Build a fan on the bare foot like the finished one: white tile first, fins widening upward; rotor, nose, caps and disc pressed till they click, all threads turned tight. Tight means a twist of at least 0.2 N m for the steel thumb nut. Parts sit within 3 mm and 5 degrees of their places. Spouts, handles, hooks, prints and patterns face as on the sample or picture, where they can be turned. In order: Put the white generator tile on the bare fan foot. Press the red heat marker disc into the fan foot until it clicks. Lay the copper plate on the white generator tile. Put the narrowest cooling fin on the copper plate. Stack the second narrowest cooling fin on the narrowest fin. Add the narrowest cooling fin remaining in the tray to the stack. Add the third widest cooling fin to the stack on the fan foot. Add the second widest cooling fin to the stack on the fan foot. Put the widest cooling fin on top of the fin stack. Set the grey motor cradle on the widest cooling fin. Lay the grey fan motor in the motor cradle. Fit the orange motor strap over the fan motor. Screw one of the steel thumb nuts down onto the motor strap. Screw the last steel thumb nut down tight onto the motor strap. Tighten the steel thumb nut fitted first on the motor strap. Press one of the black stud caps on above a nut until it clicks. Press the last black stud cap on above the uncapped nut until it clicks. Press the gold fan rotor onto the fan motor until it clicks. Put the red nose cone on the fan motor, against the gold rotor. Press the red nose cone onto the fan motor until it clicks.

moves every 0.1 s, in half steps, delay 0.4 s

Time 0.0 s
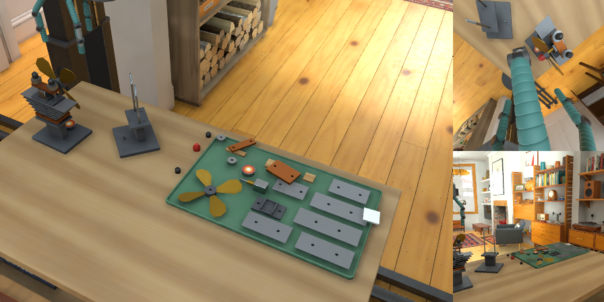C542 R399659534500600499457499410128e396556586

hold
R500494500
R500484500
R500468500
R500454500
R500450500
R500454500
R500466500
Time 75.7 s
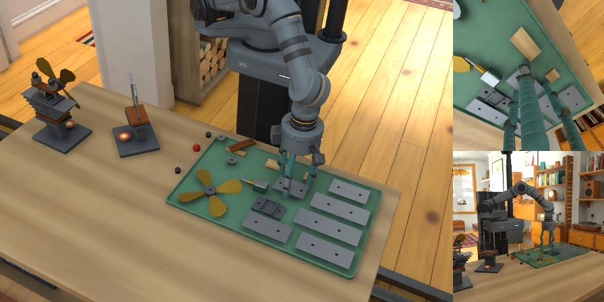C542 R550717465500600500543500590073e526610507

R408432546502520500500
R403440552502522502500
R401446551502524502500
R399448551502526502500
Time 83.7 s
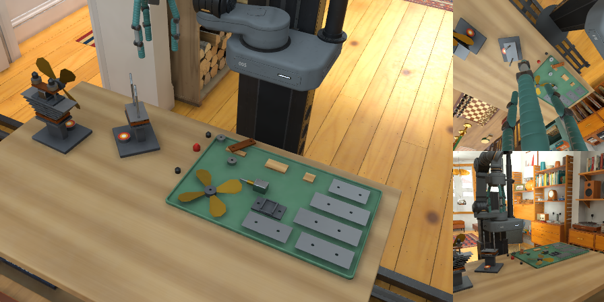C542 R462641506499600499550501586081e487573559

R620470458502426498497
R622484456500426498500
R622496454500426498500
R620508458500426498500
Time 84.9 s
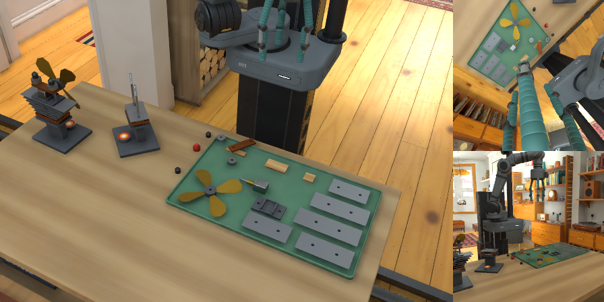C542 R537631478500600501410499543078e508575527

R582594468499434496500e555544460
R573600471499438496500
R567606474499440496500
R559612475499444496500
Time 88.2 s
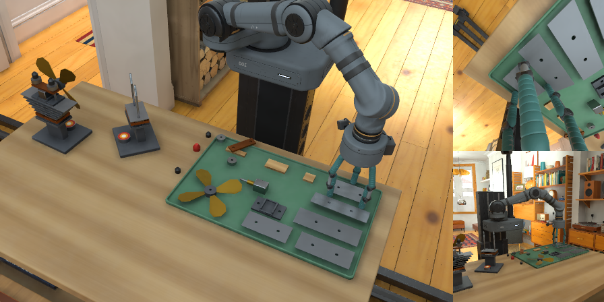C542 R586719458501600502456502410081e549618494

hold
hold
hold
R500500500500500500488
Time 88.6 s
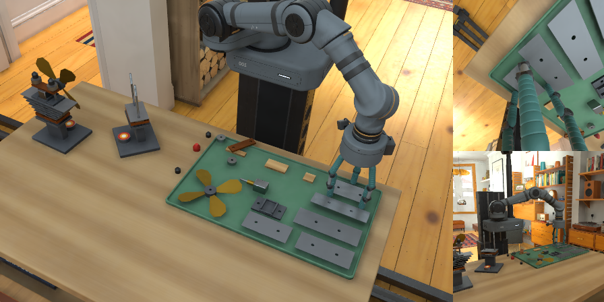C542 R586719458501600502456502410081e549618494

hold
hold
hold
hold
hold
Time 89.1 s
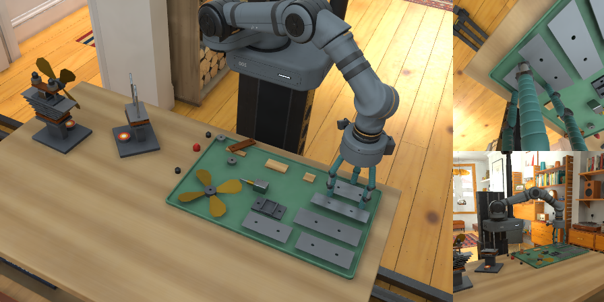C542 R586719458501600502456502410081e549618494

hold
hold
R500488500
R498468500500502500500
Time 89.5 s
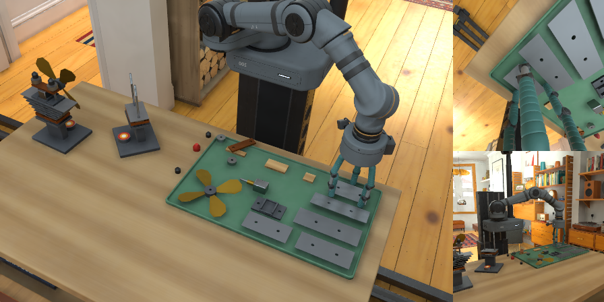C542 R586719458501600502456502410073e549617494

R487440504502514500500
R472418512502528502500
R444410522502544502500
R418416532502558502500
R403428538502570502500
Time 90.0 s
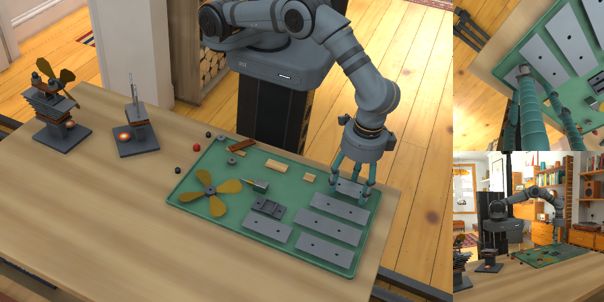C542 R585712458501600502452502412073e547613495

R399440539501576504500
R401448539501580504500e434460561
R401454539501584504500
R401460539502586502500
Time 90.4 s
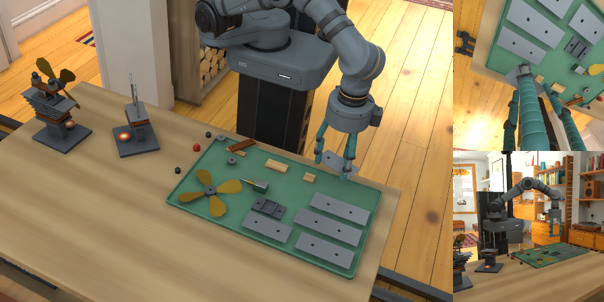C542 R572695463502600501425502434073e538601502

R405464536502586502500
R408468534502586502500
R408470534501586504500
R410472535501586504500
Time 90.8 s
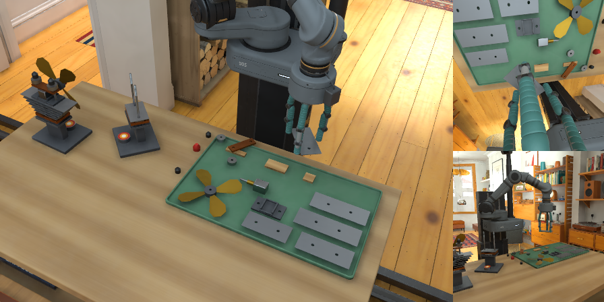C542 R549684472501600500400501490073e522591517

R410474535502586502500
R408474532500586502500
R408476532500586502500e470490552
R408476534500586502500e474494551
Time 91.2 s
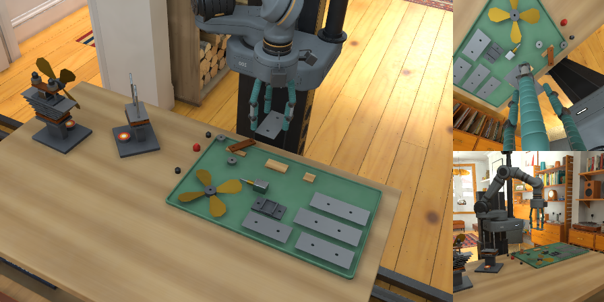C542 R529677480500600500415500553073e510584530

R407478536500584502500
R405478536500584502500
R401480535500584502500
R395480536500584502500
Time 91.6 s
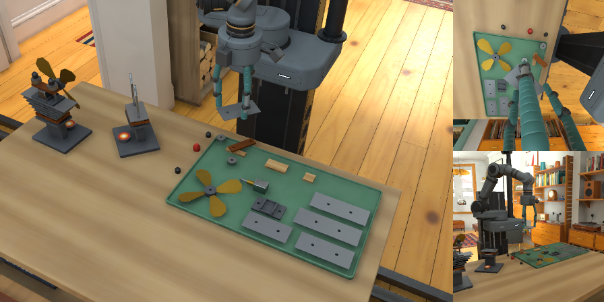C542 R508671487500600500467500594073e502580542

R393482538500582502500
R389482539499580504500e466490525
R388486541500574502500
R395490536500562502500
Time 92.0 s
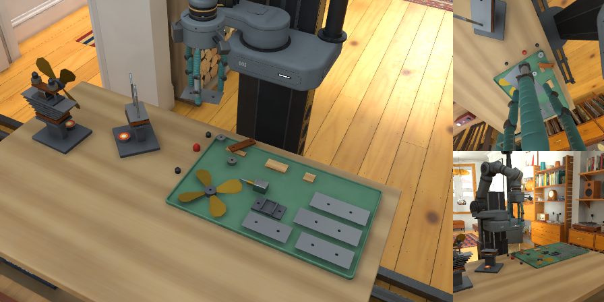C542 R484666497499600500539501592073e494578553

R405494536500550502500
R423500528500538502500
R438506521500526502500
R460510512500516502500
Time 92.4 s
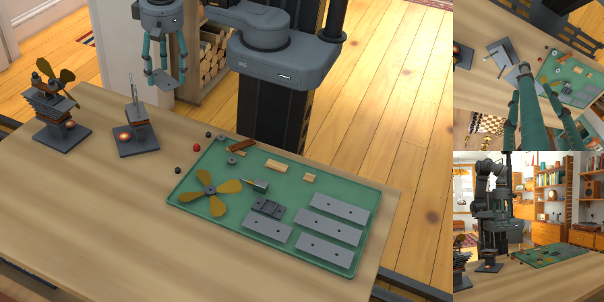C542 R459663506499600499582501557073e486577558

R479510507500508502500
hold
R500502500500500502500
hold
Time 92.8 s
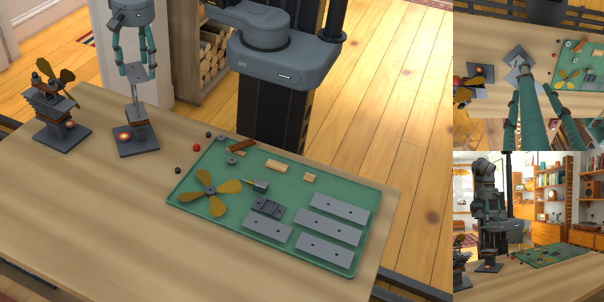C542 R446664511499600499593502537073e481579559

hold
hold
hold
hold
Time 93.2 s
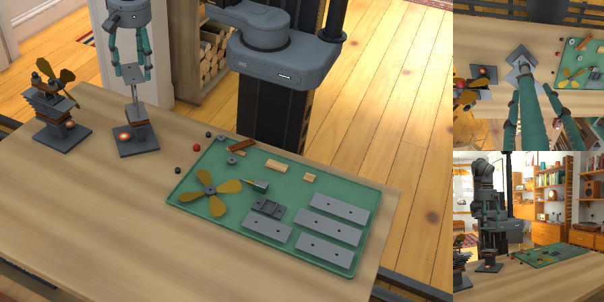C542 R445665512497600499593503536073e481579559

R500502500
R500506500
R500510500
R500512500
R502510500
R502510500
R500510500
R500512500
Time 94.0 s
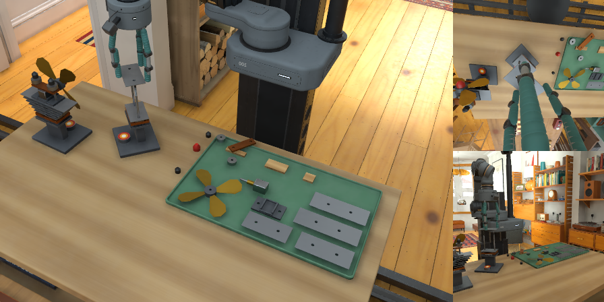C542 R445666512497600499593503536073e480579559

R500512500
hold
R500502502
hold
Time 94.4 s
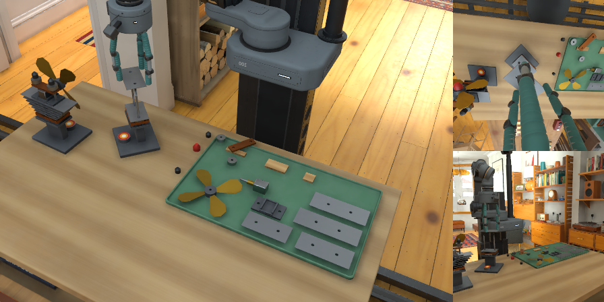C542 R445668512497600499593503536073e480580558

hold
hold
R500514500e497494491
R500534500e492494487
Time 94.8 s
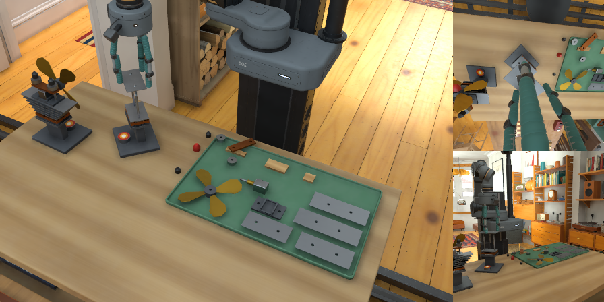C542 R445670512497600499593503536073e480580558

R498560498e488510484
R500578500
R502578502
R500566500e484512475
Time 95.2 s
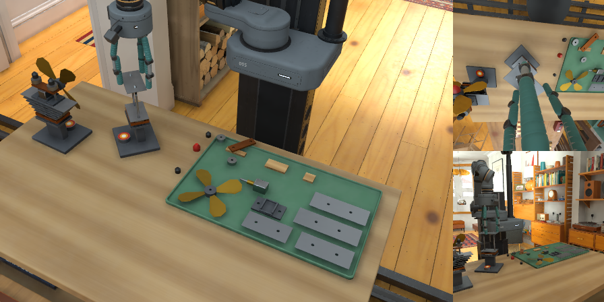C542 R445672512497600499593503536073e480579558

R500546500e487508482
R500526498
R502510500
R500502502500500500510
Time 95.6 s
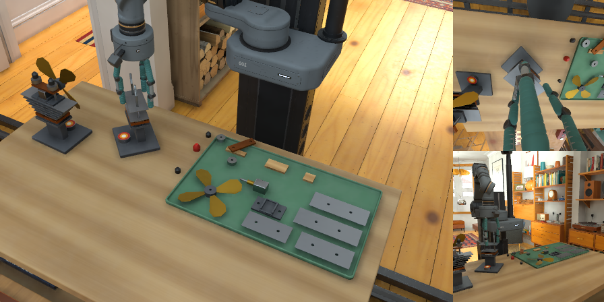C542 R445688512498600499593503536073e477583553

R500500500500500500508
hold
hold
hold
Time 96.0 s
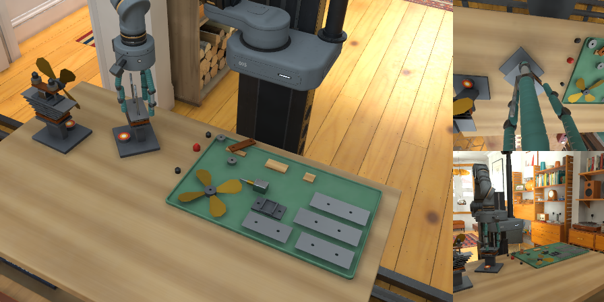C542 R445694512498600499593503536074e475585550

hold
R498484500
R500464500
R505434497500498500500
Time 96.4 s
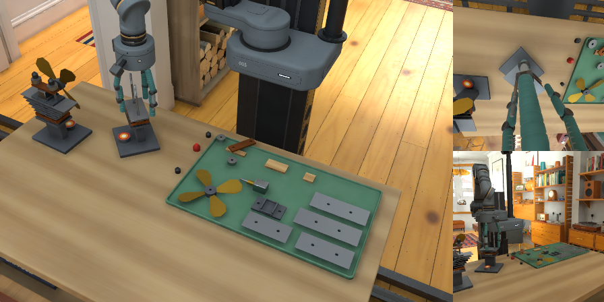C542 R445693512497600499593503536081e475584550

R509408491500494500500
R524392477502488500500
R540390464502486498500
R559406444502484498500
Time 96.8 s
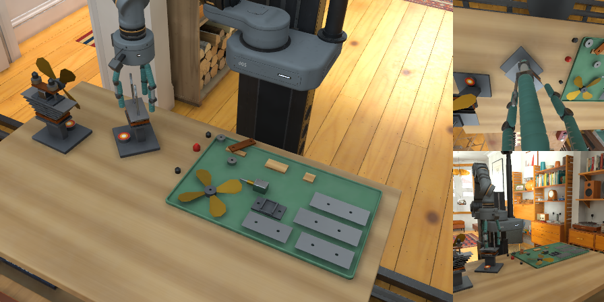C542 R445685511497600499593503537081e477581553

R576430431502484500500
R590458419502482500500
R596482414502480498500
R597502412502480498500
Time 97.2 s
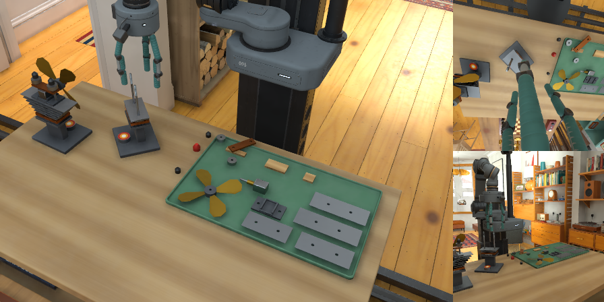C542 R453663504498600499589503546081e483576555

R596518414500478500500e523520429
R596530416500478500500
R594538419500478500500
R590548417498478500500
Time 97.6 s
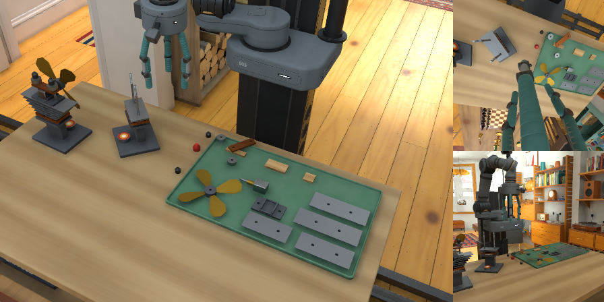C542 R473657485497600500582502558081e488576542

R588554418498478498500
R587560422498478498500
R583566424498480500500
R580574425498480500500
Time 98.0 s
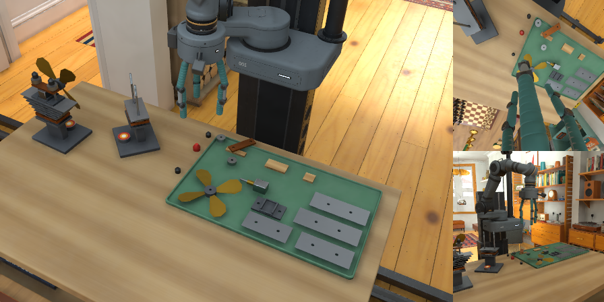C542 R494665466497600500571502571081e495581524

R578578429498480500500
R571584432498482500500
R566590437496486499500e542572438
R557592448496488497500
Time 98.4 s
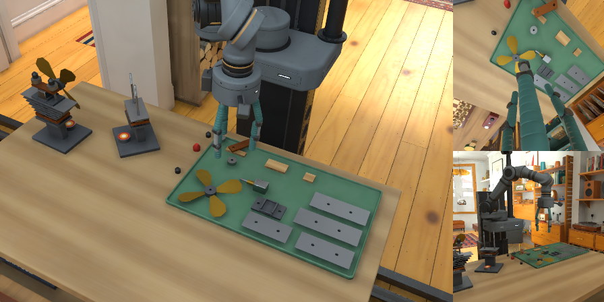C542 R510678452497600500560501580081e502588510

R543590458498488498500
R525580471498492500500
R515566484496496499500
R505544493
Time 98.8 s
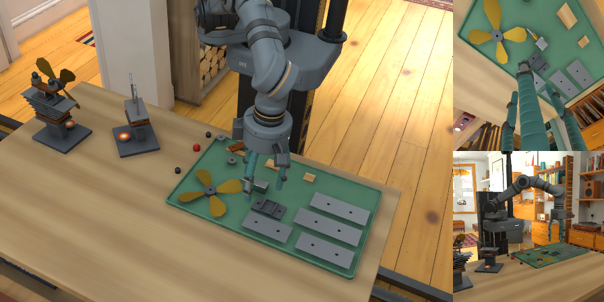C542 R526697437497600500550501587081e513602493

R498526498
R496514499
hold
R500500502500498500500
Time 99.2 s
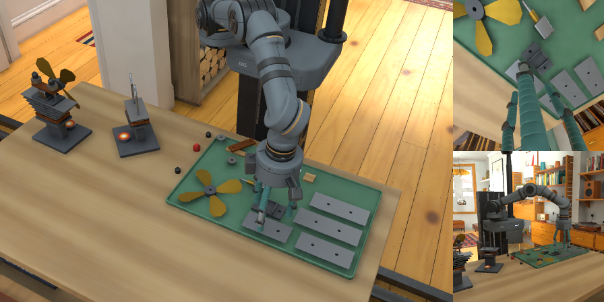C542 R532713432497600500545502589081e519615484

hold
hold
hold
R500500502502500498500
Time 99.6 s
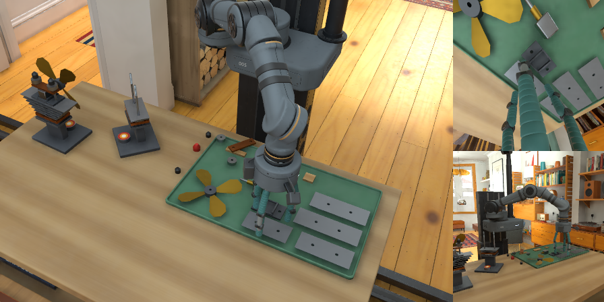C542 R531715432497600499544502590081e518616484

R499504506504498499500
R499506506504498499500
R499508504
R498510502
R498510502
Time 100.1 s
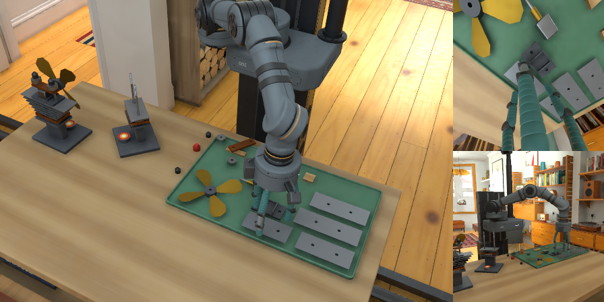C542 R532715432498600500544501590081e518616483

R500510500
R502508500
R500506500
R500500500
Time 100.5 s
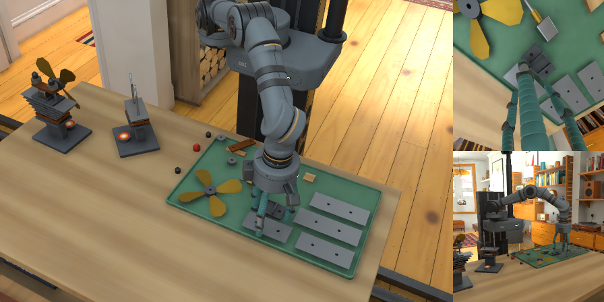C542 R531717433498600502543499590081e518617483

hold
hold
hold
hold
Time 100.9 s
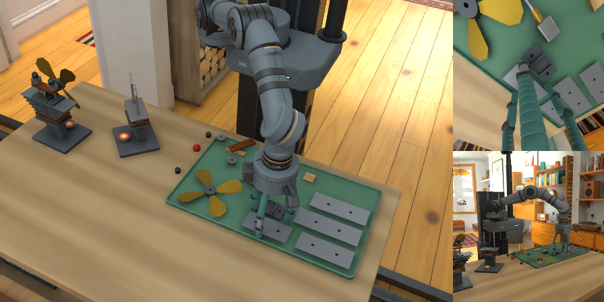C542 R531718433498600501543500590081e518618483

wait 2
R502500502
R503500505
R503500507
R501502506
hold
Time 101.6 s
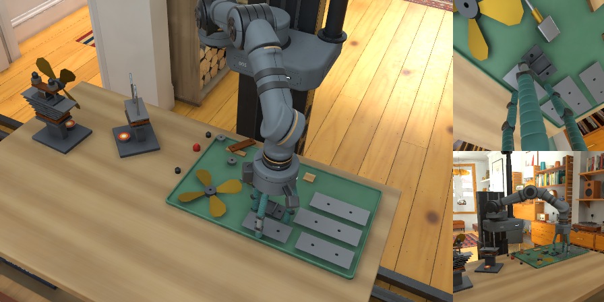C542 R531718433498600502543499590081e518618483

hold
R502502500
hold
hold
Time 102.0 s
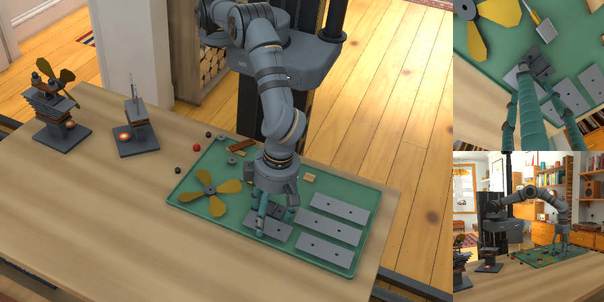C542 R532718435498600501543499590081e518617483

hold
R500500500500500500488
hold
hold
hold
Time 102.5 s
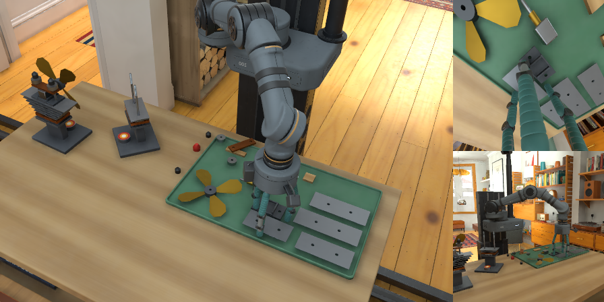C542 R532719435498600502543499590081e518617483

hold
hold
hold
hold
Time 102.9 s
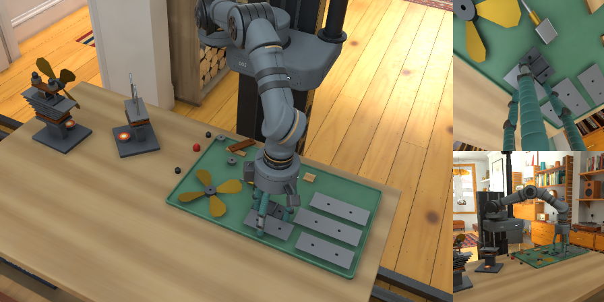C542 R532719435498600502543499590073e518617483

R500488500
R498470502
R491444507500502500500
R479422517500506500500
R458412536500510500500
R441414552502514500500
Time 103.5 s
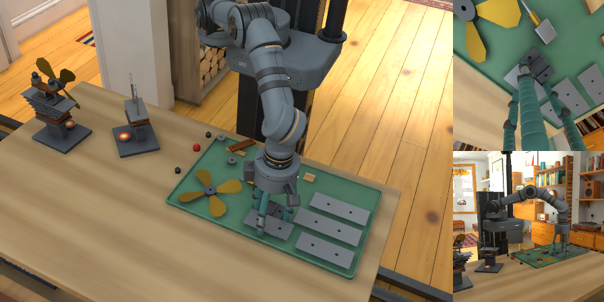C542 R532718435498600502543499590073e518617484

R430420562502516500500
R425428565502518500500
R422434569504522499500
R422436569504522501500
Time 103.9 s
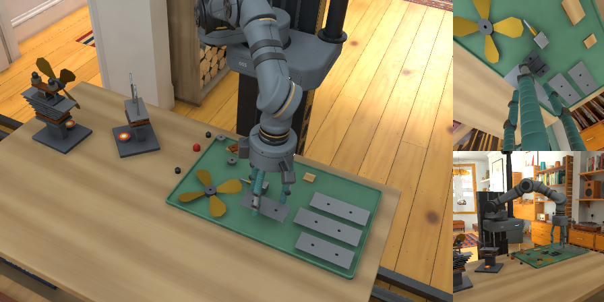C542 R527702439498600501547500588073e514606491

R418440570502524500500
R418446572502524500500
R416448574502524500500
R414452574502526500500
